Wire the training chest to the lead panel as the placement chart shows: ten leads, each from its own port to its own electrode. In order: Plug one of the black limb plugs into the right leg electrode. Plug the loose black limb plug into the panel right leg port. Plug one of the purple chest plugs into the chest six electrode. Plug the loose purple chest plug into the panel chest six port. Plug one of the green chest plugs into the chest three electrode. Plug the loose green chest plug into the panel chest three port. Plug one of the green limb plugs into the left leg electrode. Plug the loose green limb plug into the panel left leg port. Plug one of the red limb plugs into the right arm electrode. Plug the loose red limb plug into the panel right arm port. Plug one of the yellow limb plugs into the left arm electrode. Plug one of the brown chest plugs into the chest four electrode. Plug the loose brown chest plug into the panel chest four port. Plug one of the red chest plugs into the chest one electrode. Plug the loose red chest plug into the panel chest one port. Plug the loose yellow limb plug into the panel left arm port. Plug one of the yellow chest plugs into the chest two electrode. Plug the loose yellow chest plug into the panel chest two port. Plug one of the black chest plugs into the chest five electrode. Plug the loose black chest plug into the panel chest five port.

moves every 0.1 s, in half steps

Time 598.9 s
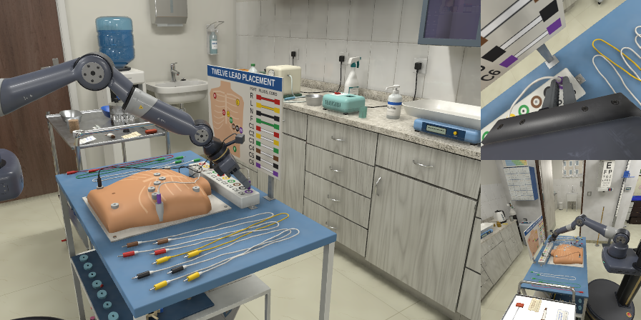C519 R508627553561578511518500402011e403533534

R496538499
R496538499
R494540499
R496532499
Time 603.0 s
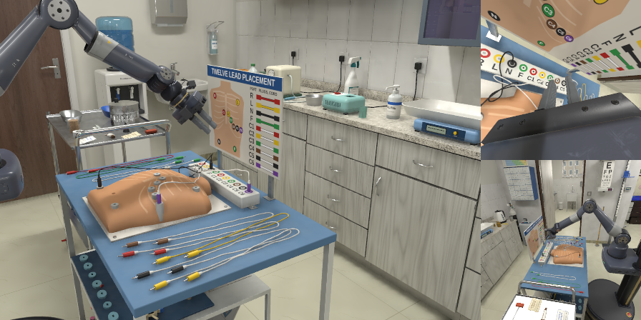C519 R478588582568573507572435474021e377494549

R468496540476472496500
R468498540478472497500
R466500537477470494500
R466502537477470492500
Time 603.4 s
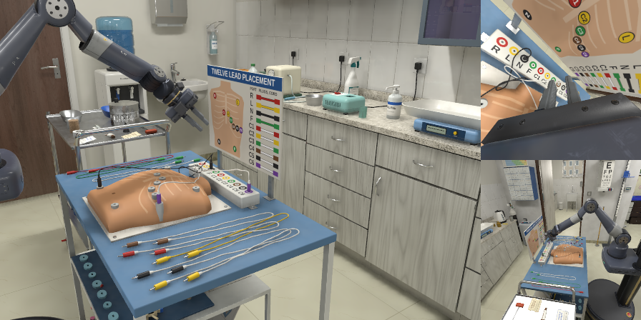C519 R472587590569572509572431498021e373492553

R468502538479472493500
R468506538477472494500
R471506536477472494500
R469508536477470494500
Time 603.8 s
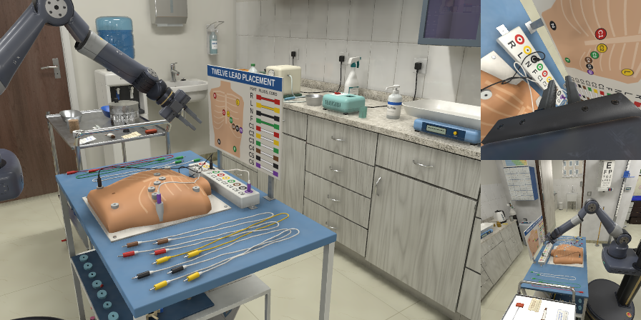C519 R465589599570570512565430529021e371492557

R468508538479470493500
R468510538479470493500
R469512536477470492500
R471514534477472492500
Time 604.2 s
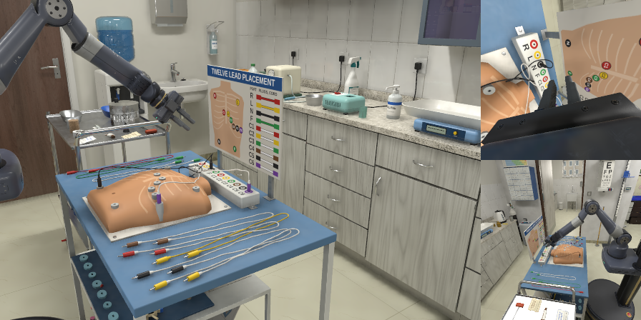C519 R458591608571569516551434555021e368492561

R471514534479472493500
R471516536479470493500
R471516536479472493500
R471518536480472491500
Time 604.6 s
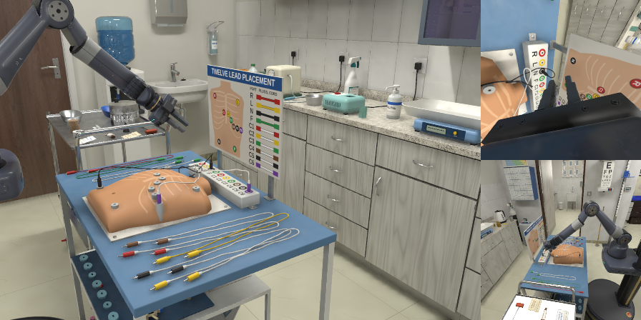C519 R453595615570568520536441572021e367494565

R471518536480470491500
R471520534480470491500
R471522534480470491500
R473522535480470491500
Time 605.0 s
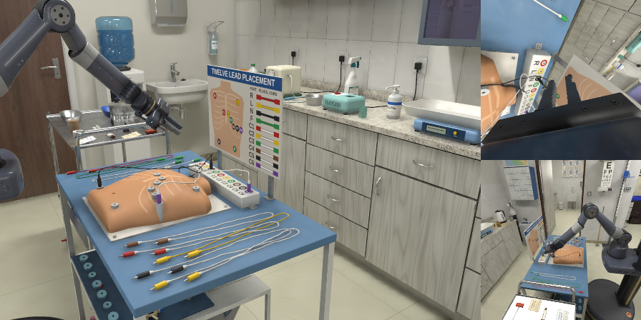C519 R446599623570567525515452587021e365497570

R473522535480470491500
R473526535480470491500
R473528535480470491500
R473530535480470489500
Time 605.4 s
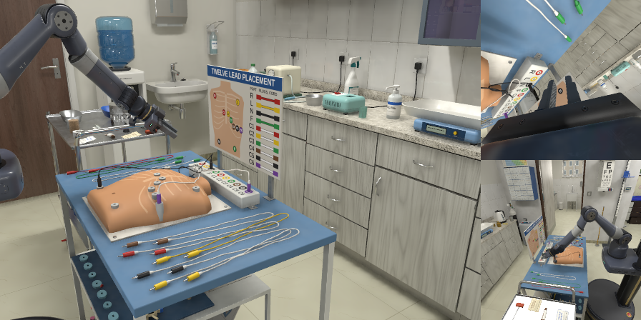C519 R440606632568567531488469594021e364501575

R473530535480470489500
R476534533480472489500
R476536533482470489500
R476542533482470489500
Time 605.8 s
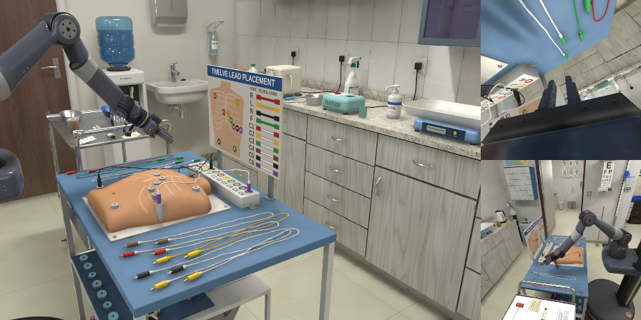C519 R434614640566566536464486592021e364507580

R478544530482472489500
R481548528483476492500
R487548521489482495500
R491542512
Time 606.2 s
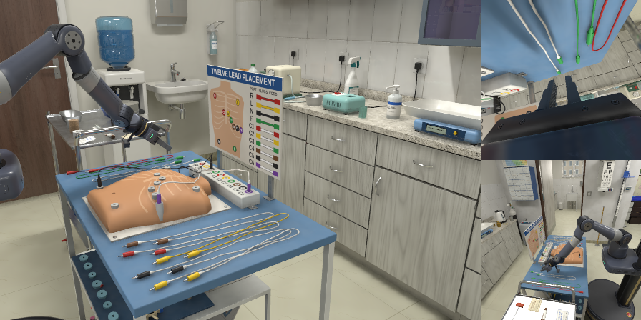C519 R431625647563567539448499585021e364516586

R495534505498498500500
R498516501
R500502500
hold
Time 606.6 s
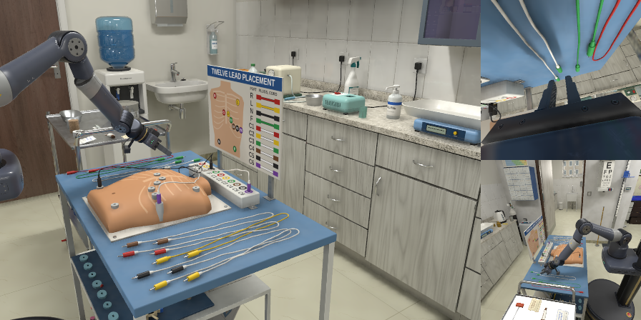C519 R430630648563567539447500585021e365520587

hold
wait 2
R499496494
hold
R501498496
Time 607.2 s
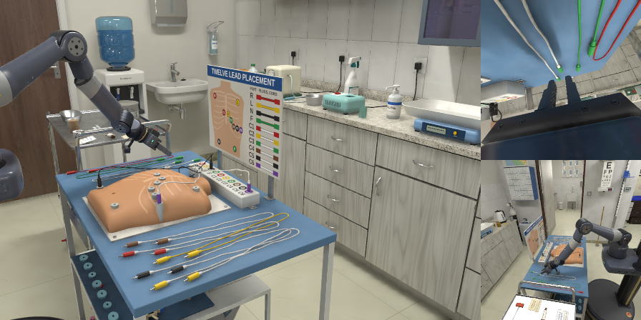C519 R430629648563567539447500585021e365520587

hold
hold
hold
R513504505500500498497
R529512515503500497500
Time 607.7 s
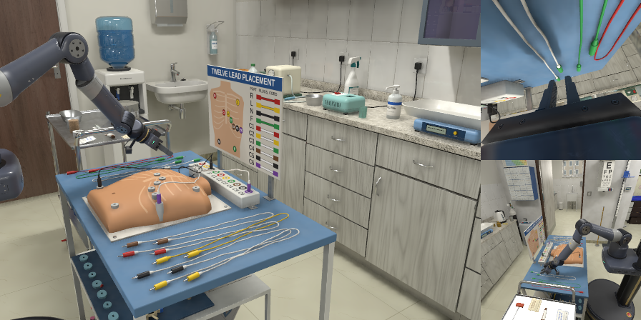C519 R432631649564566539447500585018e366521587

R538524521506500493500
R536530521506500491500
R521530513504502493500
R509526504
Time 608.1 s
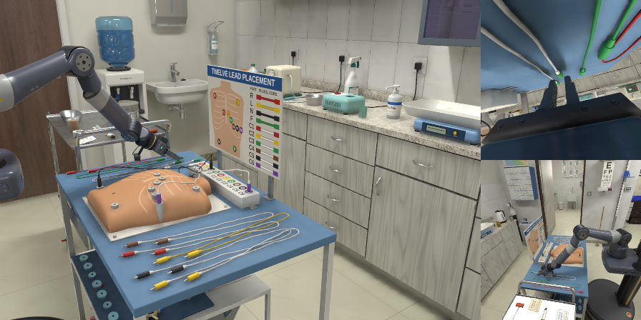C519 R438636653567562541448500585018e368532589

R502518500
R500510498
R499506498
R499504498502500500482
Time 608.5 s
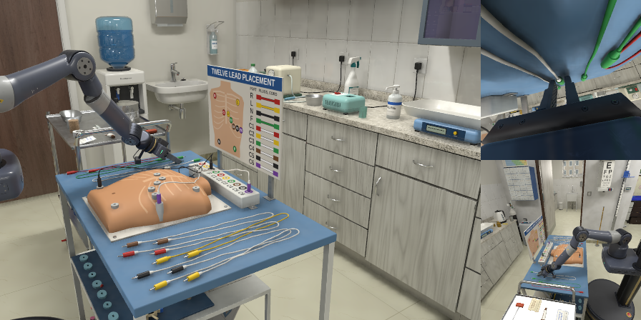C519 R439640653567562541448500585018e369535590

hold
R500500498
hold
hold
R498480491
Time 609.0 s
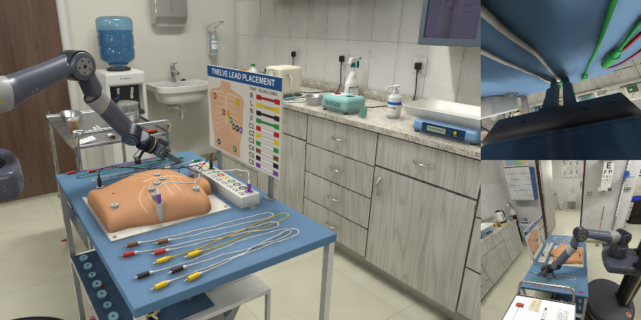C519 R439640653567561541448500585010e369535590

R496460483500502502500
R494442466501506504500
R493436453504512509500
R495444453511518515500
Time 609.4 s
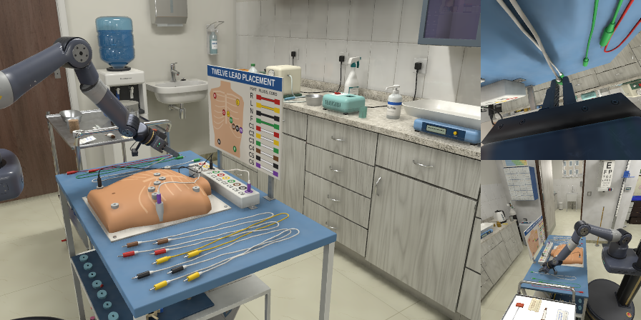C519 R438629647567563539452497588010e368522586

R496456458514522518500
R496462458518526521500
R496462458518526521500
R495466460518526519500
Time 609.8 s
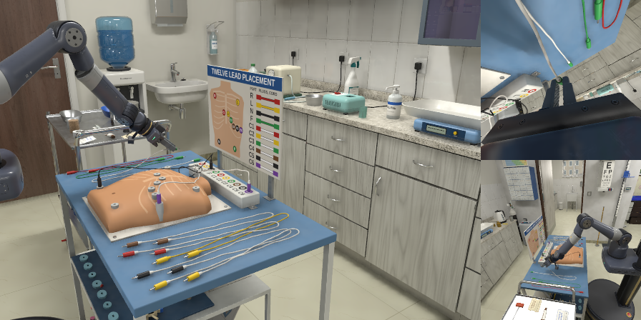C519 R437620638564568535471480593010e367511580

R495468460518528519500
R498470458520528519500
R498470458521526517500
R497472460519526517500
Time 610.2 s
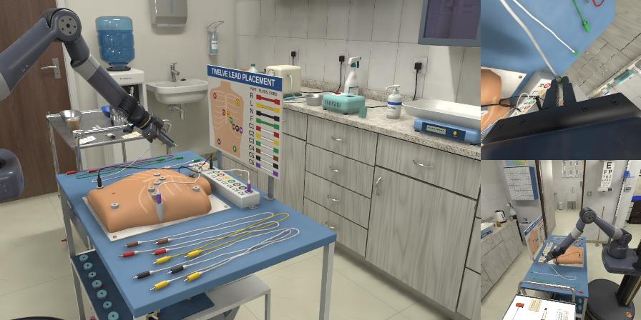C519 R436614629561572533494463593010e367503574

R497472460519526517500
R497474460521526517500
R497474460521528517500
R498476458521528515500
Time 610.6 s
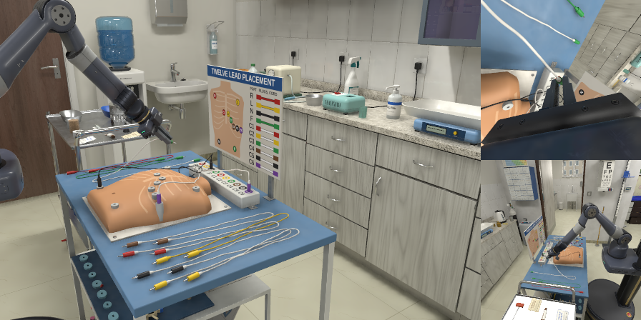C519 R436608621558575532518450585010e366496568

R497476460519528515500
R497478460519528515500
R497480460521526515500
R498480458521526515500
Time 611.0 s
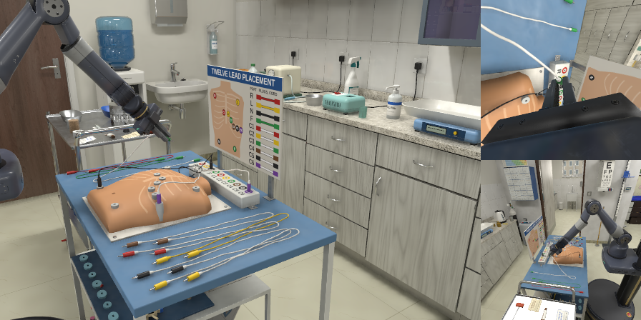C519 R436604613556577531541442570010e365490562

R497480460521528513500
R497480460520530513500
R499482461520528513500
R500482459521528513500
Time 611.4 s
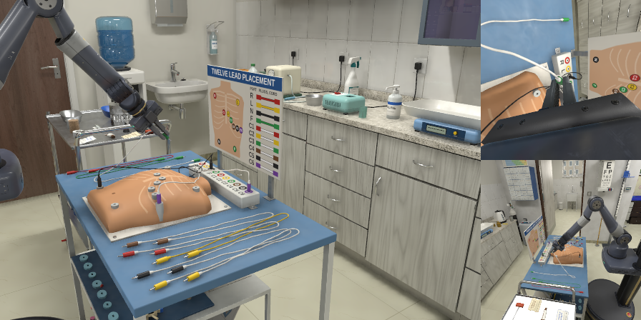C519 R435600605555577531558438552010e364486556

R498484458521528513500
R497484460521530513500
R499486461520530511500
R500486459520528511500
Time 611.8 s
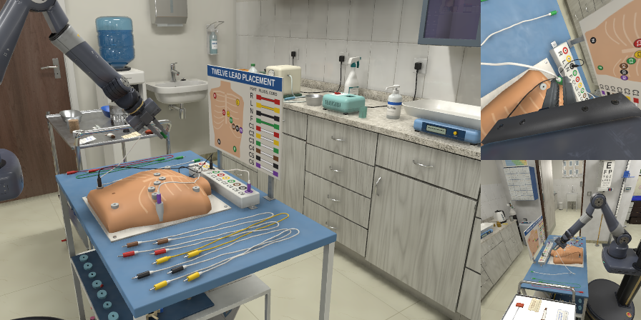C519 R435597597554578532573437527010e362482550

R498486458520528511500
R498488458520530511500
R499488461520530509500
R500490459520530509500
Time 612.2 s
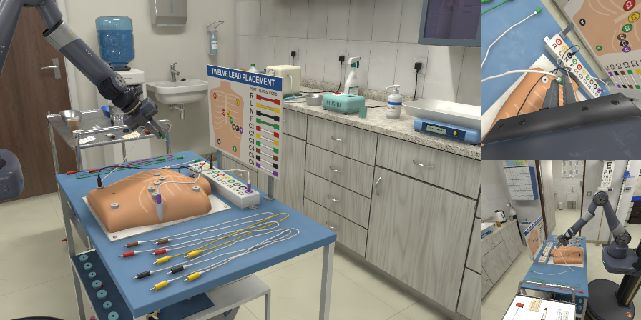C519 R435594587555577532582442497010e361479545

R500490457520530509500
R498490456520530509500
R498490458520530509500
R500492457520530509500
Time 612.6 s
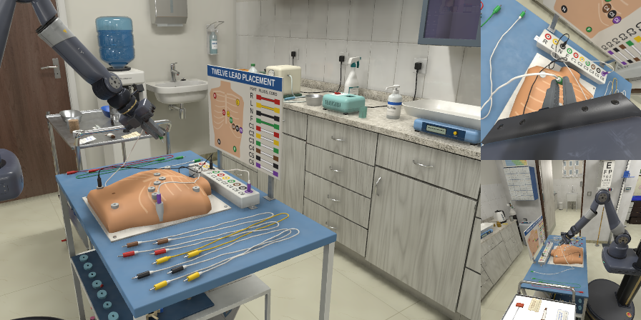C519 R435592578557576531582451470010e359477540

R500494457521530507500
R498496456519532507500
R501496455519532507500
R501498455519530507500
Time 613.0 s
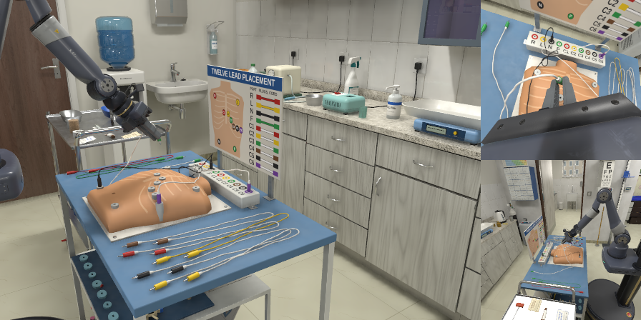C519 R435591570560575529575460447010e359475536

R499502454519530507500
R499504454519532507500
R501504455517532506500
R501508455517532508500
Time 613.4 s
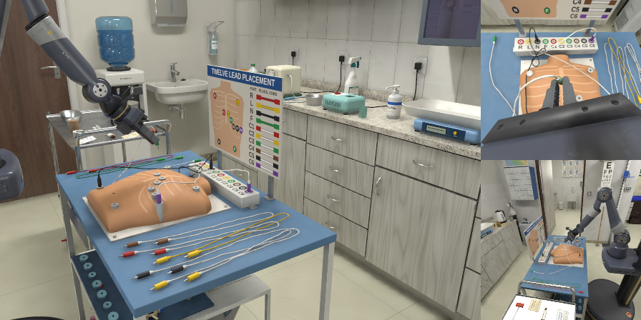C519 R435592560562574525561473426010e359475533

R501512455517532506500
R501516455517534506500
R499522454517534508500
R500528457517532508500
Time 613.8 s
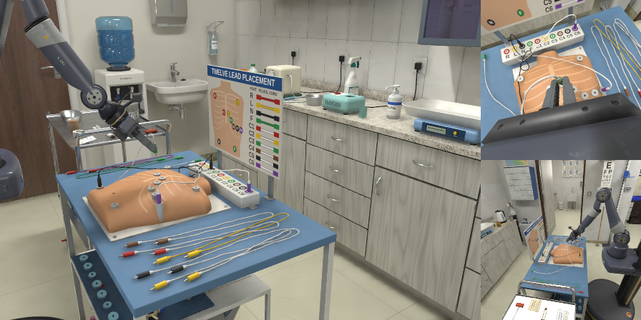C519 R435595551564575519542487410010e362476530

R503534462517532508500
R503540470513526507500
R504544476506520508500
R502542484502512507500
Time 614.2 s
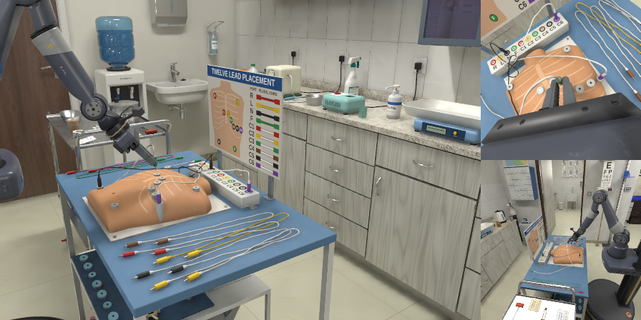C519 R436603543563577513522499403010e369481530

R502534492501504506500
R500518498
hold
R498500500
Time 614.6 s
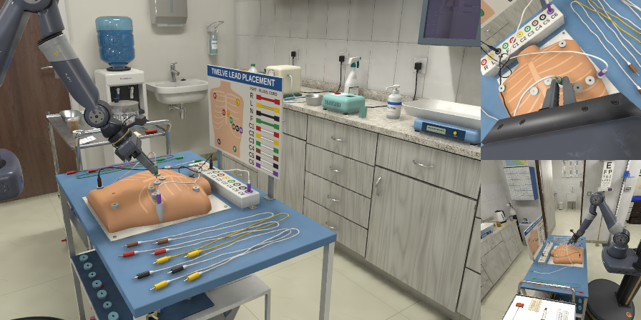C519 R436609542560579511519500402010e373484530

hold
hold
hold
hold
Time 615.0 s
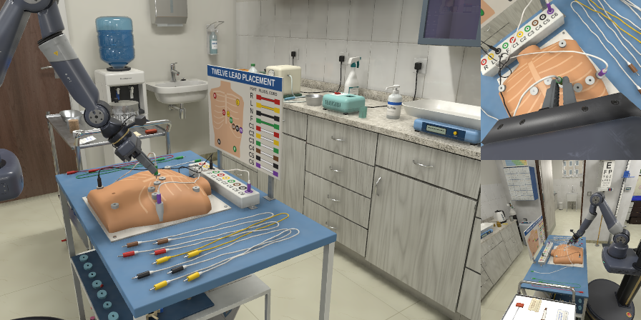C519 R436609542560579512519500402010e373484530

R498500501
hold
hold
hold
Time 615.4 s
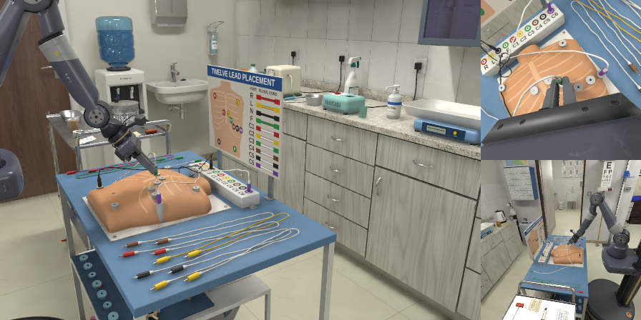C519 R436610542560579512519500402010e373484530

hold
R500504500
R500508500
R500512500
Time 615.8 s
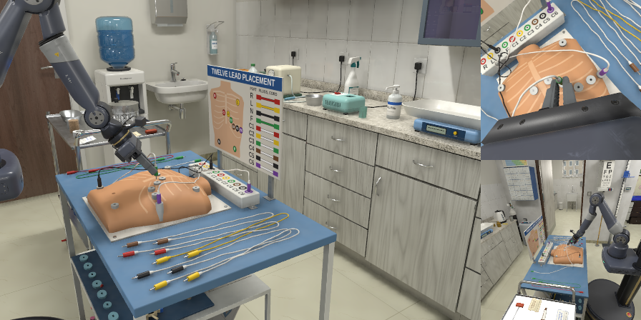C519 R436610542560579512519500402010e374485530

R500512500
R500512500
R500510500
R500506500
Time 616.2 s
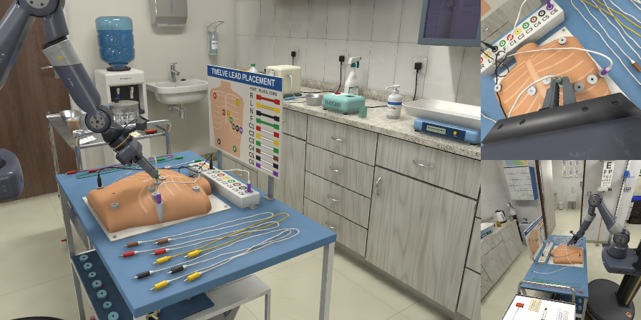C519 R437613542560579512519500402010e376487531

R500506500
hold
hold
hold
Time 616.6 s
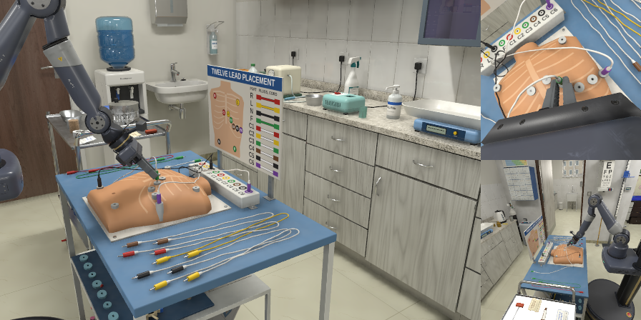C519 R437614542561579511519500402010e376487531

hold
R499514498
R499526498
R498526500
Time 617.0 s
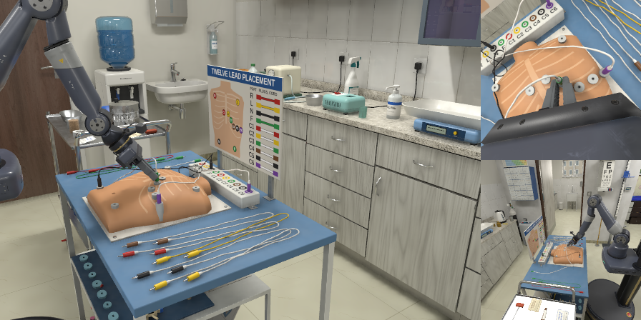C519 R437615542561578512519500402010e378488531

R496524499
R498522500
R500518500
R499508498
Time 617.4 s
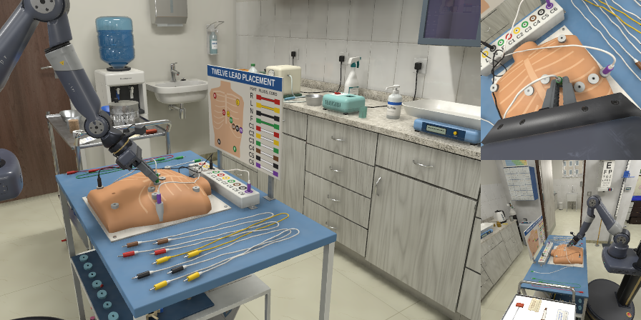C519 R437616542562577512519500402010e379489532

R498500500
R498498500
hold
hold
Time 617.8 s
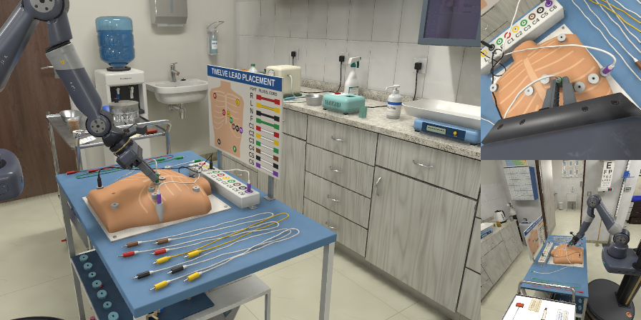C519 R437616542561579511519500402010e378489531

R499496498500500500511
hold
R498498500
hold
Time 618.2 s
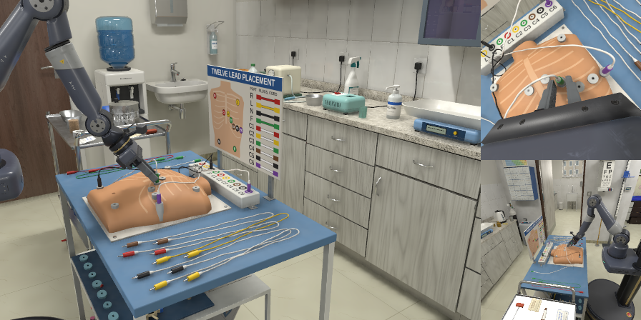C519 R436616542561579511519500402021e378488531

hold
hold
R496478499500500498500
R492454500501498494500
R487434503500494490500
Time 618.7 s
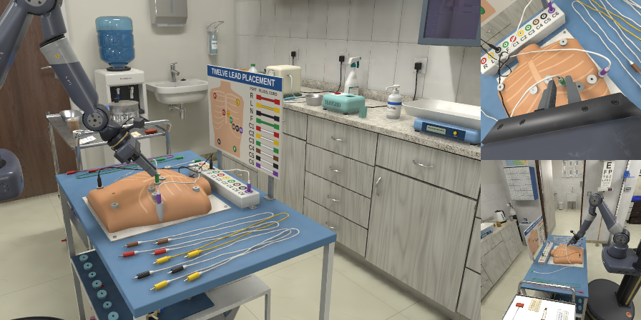C519 R435609543563577513520500402021e374485531

R488424507497488489500
R488428514491480487500
R489436518484474488500
R494442523482470488500
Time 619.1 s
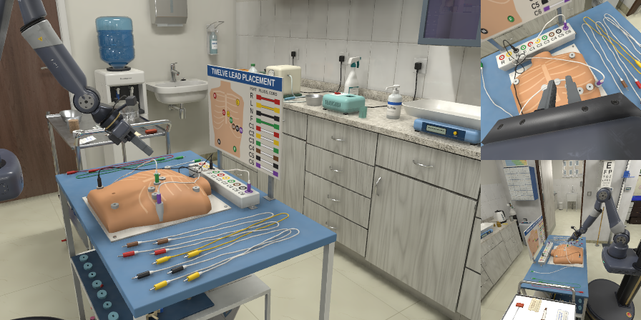C519 R433594546567572517535489407021e361476529

R495448528482470488500
R497452530482470488500
R498456534482470488500
R499462537480470487500
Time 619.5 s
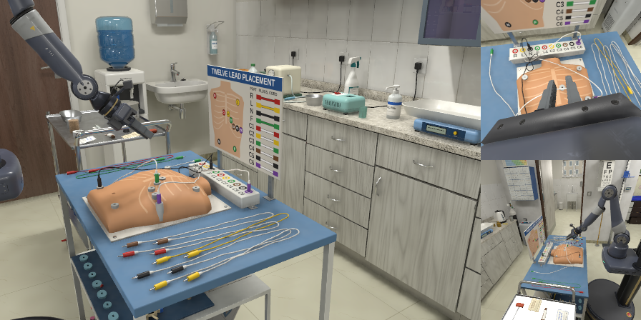C519 R433584553569568523553473420021e352471529

R501468539480470487500
R502472542482468489500
R502476544482470489500
R503480546480470489500
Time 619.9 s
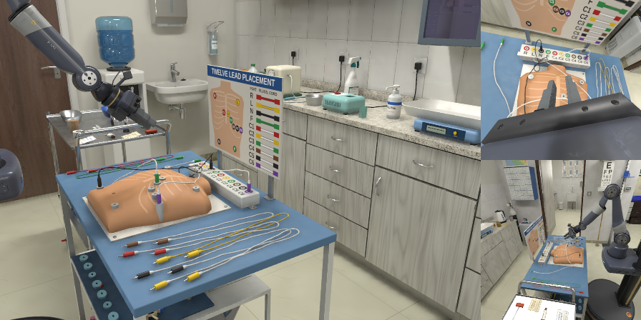C519 R433578563569566529567457440021e348470530

R503484546480470489500
R503490546482470489500
R505492547482472489500
R507496547480470489500
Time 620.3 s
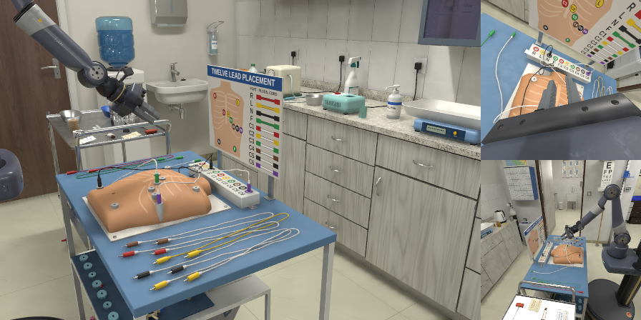C519 R435576573567565534574443463021e348470533

R507498547478470489500
R505502547480472491500
R505502547480472491500
R506504545478472489500
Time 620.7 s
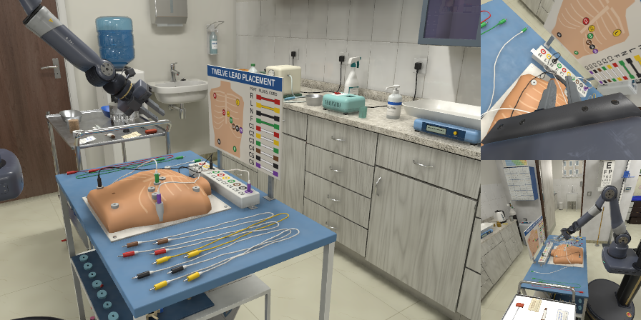C519 R436577583564567538574434490021e351472536

R506506545478472489500
R507510547478472489500
R508512545478472489500
R506512543480472489500
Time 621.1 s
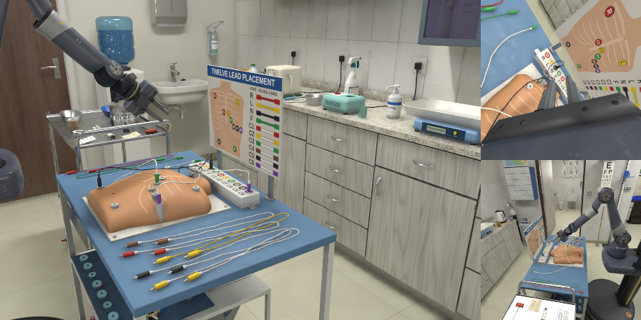C519 R438579593562568540567428517021e354475542

R506512545479472487500
R508514543479472487500
R508516543479474487500
R508518543479474487500
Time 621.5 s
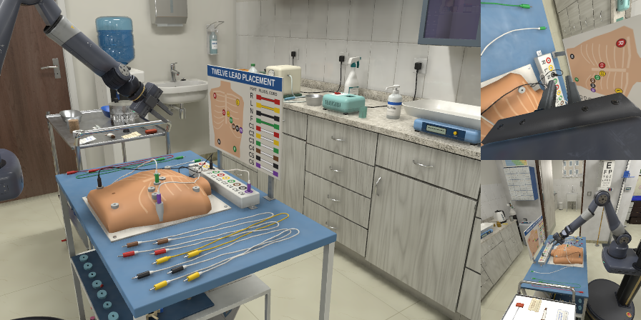C519 R440583604560569541554427542021e358478547

R506518543479474487500
R507520541479474487500
R509520541479474487500
R509522541477474486500
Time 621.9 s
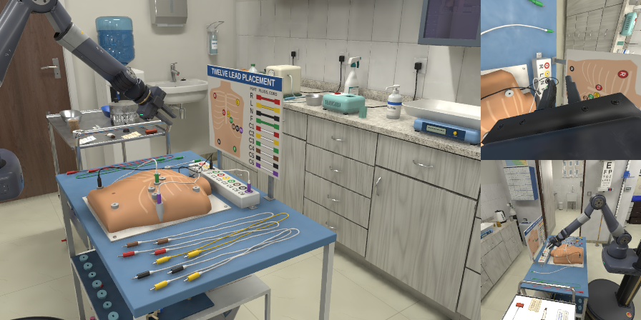C519 R442588613559570541536432563021e361483554

R509522541477474486500
R509524541479474485500
R509526539479474485500
R509526539477474484500
